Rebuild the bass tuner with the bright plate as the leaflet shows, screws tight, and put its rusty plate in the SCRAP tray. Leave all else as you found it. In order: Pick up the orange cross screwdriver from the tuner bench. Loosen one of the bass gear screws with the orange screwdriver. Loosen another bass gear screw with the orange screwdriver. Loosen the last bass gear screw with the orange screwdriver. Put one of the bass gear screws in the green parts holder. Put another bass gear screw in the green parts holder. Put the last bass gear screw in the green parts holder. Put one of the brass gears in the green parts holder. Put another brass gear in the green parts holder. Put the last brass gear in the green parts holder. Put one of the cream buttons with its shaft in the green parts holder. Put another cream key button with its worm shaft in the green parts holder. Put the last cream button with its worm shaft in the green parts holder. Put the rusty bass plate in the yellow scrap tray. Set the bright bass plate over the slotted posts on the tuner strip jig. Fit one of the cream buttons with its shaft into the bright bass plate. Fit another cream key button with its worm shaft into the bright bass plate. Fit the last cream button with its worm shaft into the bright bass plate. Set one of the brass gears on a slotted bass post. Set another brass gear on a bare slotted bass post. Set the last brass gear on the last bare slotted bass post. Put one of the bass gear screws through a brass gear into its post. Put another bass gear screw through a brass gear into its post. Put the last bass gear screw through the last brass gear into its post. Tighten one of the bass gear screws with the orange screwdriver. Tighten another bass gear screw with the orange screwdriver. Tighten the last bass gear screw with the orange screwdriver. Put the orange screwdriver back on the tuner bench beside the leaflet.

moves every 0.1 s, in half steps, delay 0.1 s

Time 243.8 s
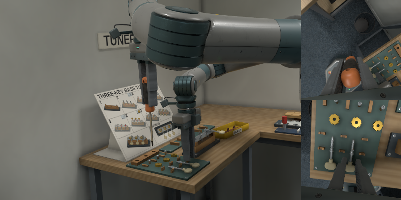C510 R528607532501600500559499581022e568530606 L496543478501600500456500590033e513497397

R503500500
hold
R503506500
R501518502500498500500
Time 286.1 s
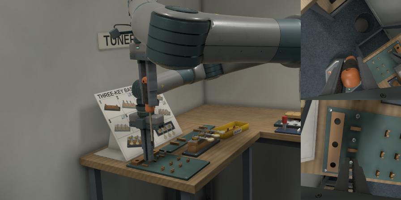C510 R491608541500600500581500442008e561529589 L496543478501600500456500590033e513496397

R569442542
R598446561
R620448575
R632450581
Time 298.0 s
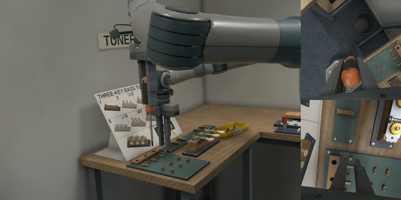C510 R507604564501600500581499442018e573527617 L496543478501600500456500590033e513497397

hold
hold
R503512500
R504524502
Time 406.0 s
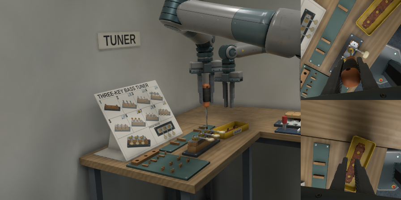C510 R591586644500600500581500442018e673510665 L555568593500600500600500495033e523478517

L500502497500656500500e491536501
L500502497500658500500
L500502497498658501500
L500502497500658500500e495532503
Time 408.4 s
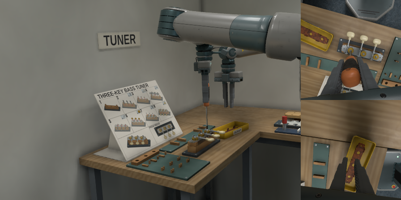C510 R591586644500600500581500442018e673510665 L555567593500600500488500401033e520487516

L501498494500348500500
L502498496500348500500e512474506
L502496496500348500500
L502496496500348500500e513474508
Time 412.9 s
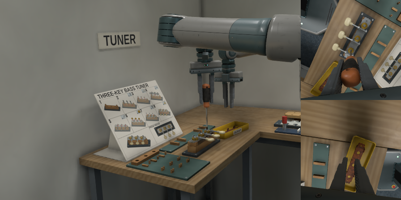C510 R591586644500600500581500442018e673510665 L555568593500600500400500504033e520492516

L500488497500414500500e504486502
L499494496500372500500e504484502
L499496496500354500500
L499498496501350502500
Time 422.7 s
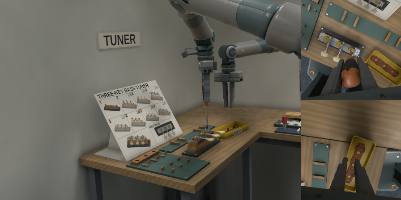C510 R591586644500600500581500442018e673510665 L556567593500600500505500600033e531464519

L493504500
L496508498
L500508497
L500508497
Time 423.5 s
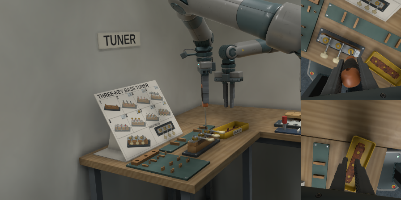C510 R591586644500600500581500442018e673510665 L554568593500600500505500600033e531465519

L502490496500498500500
L502476496500494500500
L502470496500472500500
L502470496500444500500e517470500
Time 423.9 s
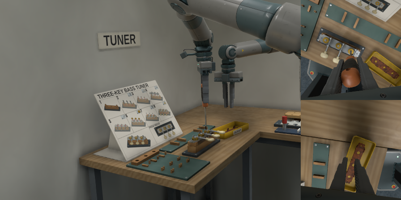C510 R591586644500600500581500442018e673510665 L554567593500600500504500600033e531465519

L503478493500414500500e525464504
L504480495500396500500e532458507
L504482495500390500500e535458508
L504482495500396500500
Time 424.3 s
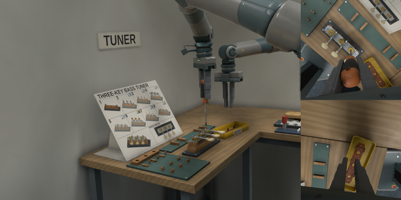C510 R591586644500600500581500442018e673510665 L555563593500600500466500594033e534459519

L501486494500416500500
L501488494501438502500
L501492494501464502500
hold
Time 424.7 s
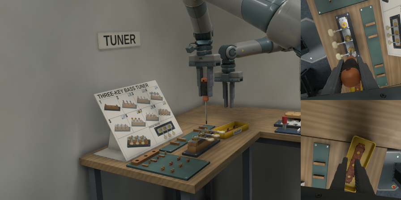C510 R591586644500600500581500442018e673510665 L555561593500600500424500565033e539453519

L500498497500494500500
L500498497
hold
hold
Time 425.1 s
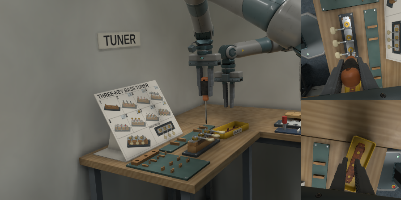C510 R591586644500600500581500442018e673510665 L555561593500600500419500559033e540452519

L503514498500492500500
L506530501502484499500
L504540502500482500500
L504534502
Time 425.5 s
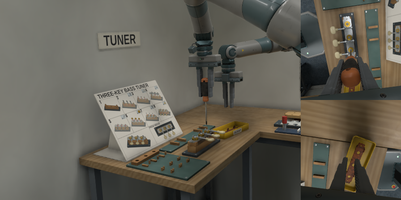C510 R591586644500600500581500442018e673510665 L555563593500600500417500556033e540452520

L502526499500494500500
L500518497502506499500
L501512494502548499500e484526501
L502506496500596500500e471538496
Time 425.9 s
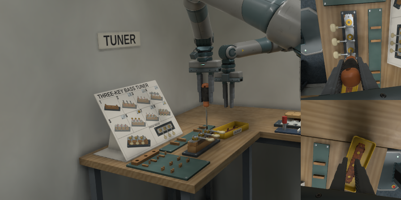C510 R591586644500600500581500442018e673510665 L555568594500600500415501552033e540455522

L504504495500636500500
L502504496500652500500e454556490
L501504494500658500500
L501504494500660500500e460558491
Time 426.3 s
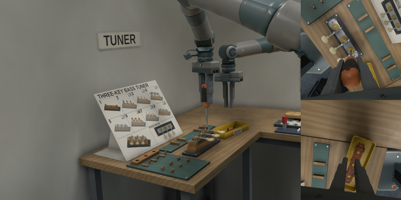C510 R591586644500600500581500442018e673510665 L556568593500600500460500592033e535461521

L501504494500660500500e465554492
L501502494500660500500
L499502496500660500500e473552497
L499502496500660500500
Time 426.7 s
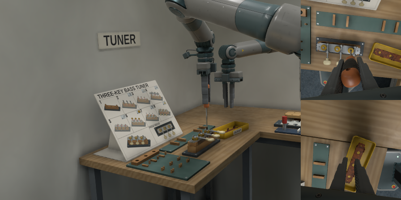C510 R591586644500600500581500442018e673510665 L556569593500600500546500589033e529468519

L499502496500660500500e479548498
L499502496500660500500
L499502496500658500500e484540499
L498502497500656500500
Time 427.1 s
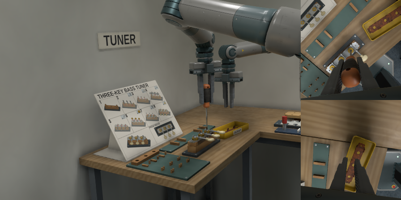C510 R591586644500600500581500442018e673510665 L555569593500600500598500520033e525475517

L498502497500654500500
L498502497500652500500e490538502
L499502498500652500500
L499502498501652502500e493528500
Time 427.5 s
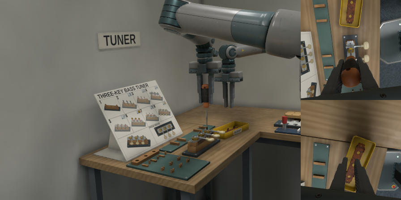C510 R591586644500600500581500442018e673510665 L555569593500600500579500439033e522481516

L500502497501652502500
L500502497501652502500
L502502499500652500500e497526502
L500502500498652501500
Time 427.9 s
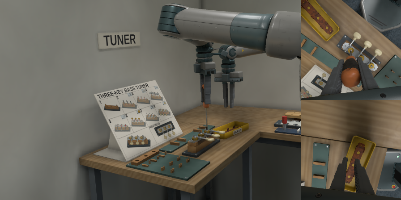C510 R591586644500600500581500442018e673510665 L555569593500600501507501400033e521485516

L500502500500654500500
L502502499500654500500e498526504
L500502497500652500500
L503502498501652502500
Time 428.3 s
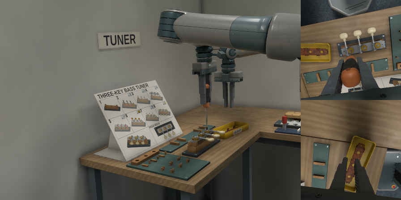C510 R591586644500600500581500442018e673510665 L555569593500600500430500429033e520489516

L502500496501634502500e498516501
L502494496500592500500
L500488497500530500500
L500488497500456500500
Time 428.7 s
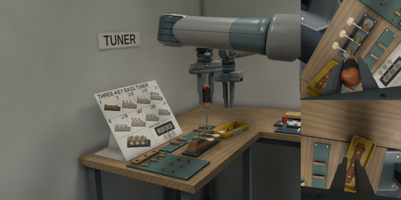C510 R591586644500600500581500442018e673510665 L555569593500600500400500496033e520491516

L500490497500400500500e505486504
L499494496500366500500e505486504
L499496496500354500500
L499498496500350500500e506478501
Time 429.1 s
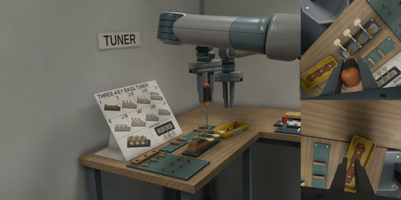C510 R591586644500600500581500442018e673510665 L555568593500600500409500459033e520489516

L499498496500348500500
L501498494501348502500
L501496494500348500500e509478506
L501498494500348500500
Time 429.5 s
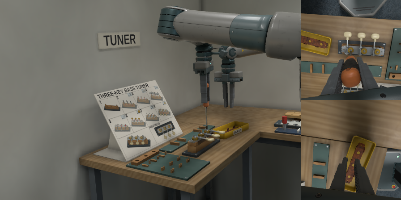C510 R591586644500600500581500442018e673510665 L555568593500600500470500405033e521486516

L502496496500348500500
L502498496500348500500e513476508
L504496495500348500500
L504498495500348500500e515470507
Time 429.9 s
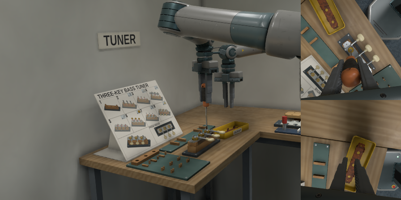C510 R591586644500600500581500442018e673510665 L555568593500600500552500414033e522482516

L502496496500348500500
L502498496500346500500e518466509
L502498496500344500500
L503498498500342500500
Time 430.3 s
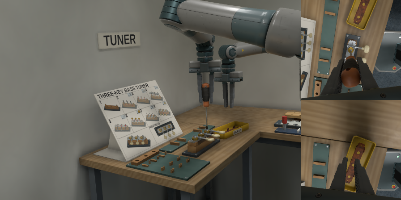C510 R591586644500600500581500442018e673510665 L555568593500600500598500482033e524477517

L503496498500340500500e522466511
L502496499500340500500
L502496499500340500500e530458511
L502498499502350499500
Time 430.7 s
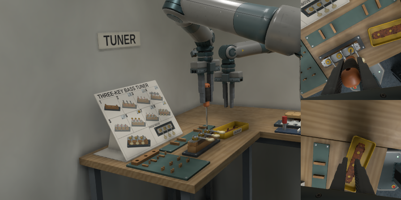C510 R591586644500600500581500442018e673510665 L555568593500600499576501565033e527470518

L502498499500368500500
L502502499500402500500e522476511
L500508497500442500500
L500508497
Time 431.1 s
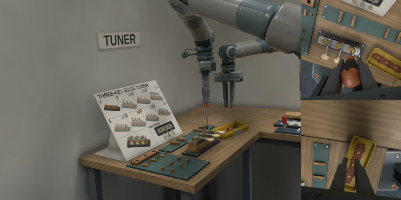C510 R591586644500600500581500442018e673510665 L556568593501600499510501600033e532465519

hold
L502502496
hold
hold
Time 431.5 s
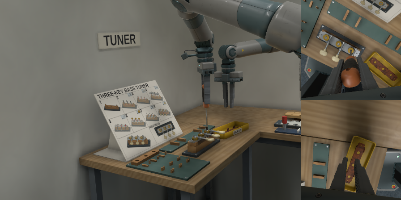C510 R591586644500600500581500442018e673510665 L555569593501600500498500600033e532463520

L502502496500548500500
L501502494500596500500
L501502494500634500500e472548495
L498502494500648500500
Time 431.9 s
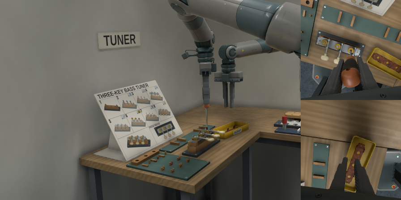C510 R591586644500600500581500442018e673510665 L556569593500600500527500596033e531465520

L499502496500654500500e475548496
L499502496500654500500
L499502496500656500500e479546498
L499502496500654500500
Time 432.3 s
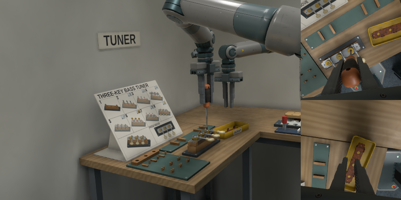C510 R591586644500600500581500442018e673510665 L555569593500600500590500545033e527472518

L498502497500656500500e484542499
L498502497500654500500
L498502497500656500500e487538499
L498502497500654500500
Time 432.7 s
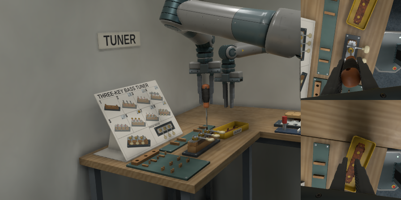C510 R591586644500600500581500442018e673510665 L555569593500600500592500462033e524478517

L499502498500656500500e490534500
L499502498500654500500
L499502498500656500500
L499502498500654500500e493534500
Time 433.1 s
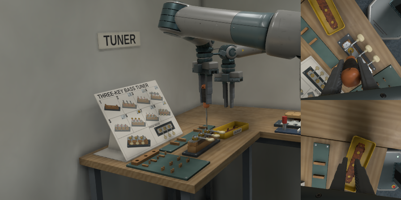C510 R591586644500600500581500442018e673510665 L555569593500600500532500405033e522483517

L500502497500656500500
L500502497500656500500e496526501
L502502499500656500500
L502502499500656500500e498526504
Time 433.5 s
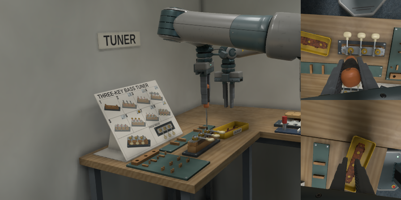C510 R591586644500600500581500442018e673510665 L555569593500600500449500414033e520487516

L502502499500656500500
L500502497500648500500e498518501
L500502497500608500500
L500502497502562499500
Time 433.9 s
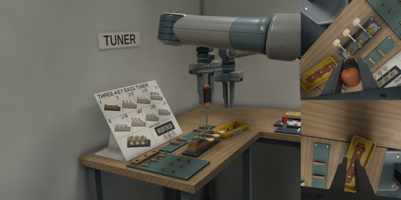C510 R591586644500600500581500442018e673510665 L555569594500600500402500479033e520491516

hold
hold
hold
hold
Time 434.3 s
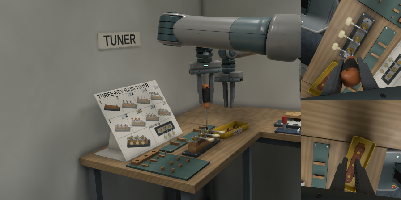C510 R591586644500600500581500442018e673510665 L555569593500600500400500496033e520491516

R490486478499518496508 L500490497500496500500
R476472456499538491500 L500474497500488500500
R458450422497568485500 L501444494
R445434397495588479500 L497412485506492501500
R437424378493604476500e356482496 L489410446516498501500
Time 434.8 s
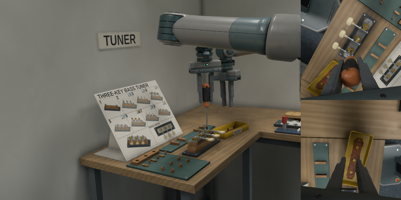C510 R588583639503600498570497429026e666510665 L555566594500600500400500491033e520490516

R430420371493612473500e351474489 L477426404528502502500
R425416364493618473500e355468481 L467442369538504503500
R422414360492620471500e366468476 L463454348543506502500
R421412358492622471500e377462471 L465462344544506501500
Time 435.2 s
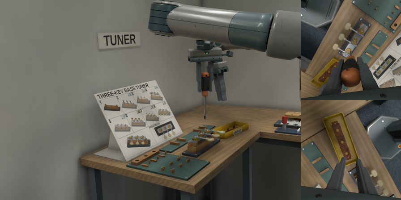C510 R577571619513598489517487402026e643506664 L552554583499599513400500491033e511482499

R422412360492622471500 L470466352542506500500
R420414361493624473500 L476474378534506500500
R418412362493624473500 L482480408524504500500e480518353
R417414360492624474500 L490488444514502500500e492514411
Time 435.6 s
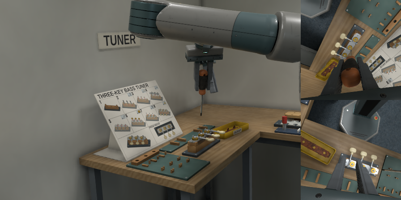C510 R564557597516595474450486415026e625500659 L546548559498593537400501494033e500484464

R417416363491622472500 Le496508456
R423438368490612475500
R433464379492598479500
R455500404495568486500
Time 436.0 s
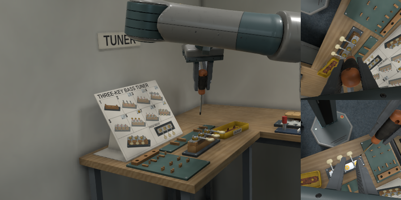C510 R550544575508592462406495466026e611490653 L545546552499591542400501495033e499485453

R476526434497538492500
R492530464 L503498498501500502500
hold
hold
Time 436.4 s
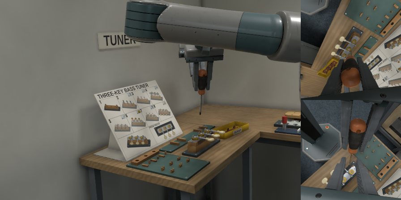C510 R544546562503591458400501495026e604489648 L545547552499591543400501495033e499485453

R503502498
hold
hold
hold
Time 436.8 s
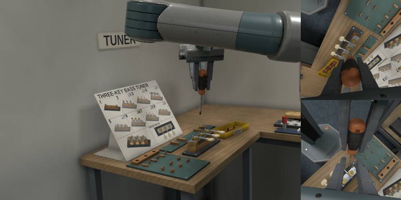C510 R544547561502591458400501496026e604490648 L545547552498590543400500495033e499485453

hold
R504500502
L503496500
hold
hold
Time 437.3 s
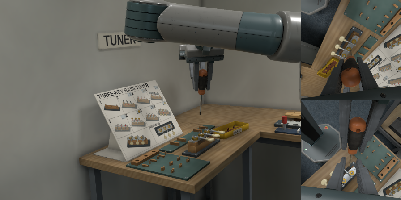C510 R544547562502591458400501496026e604490648 L545546552498590543400500495033e499485453

L502498499
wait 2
R501514492
R502530486
R502546479498500501500
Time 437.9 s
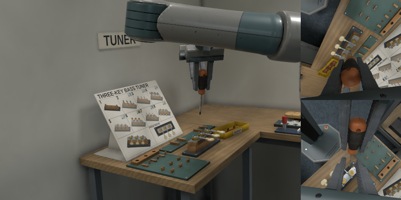C510 R544548561502591458400501496026e604490648 L545546552498590543400500495033e499485453

R504548478
R503542481
R503530483
R502518489
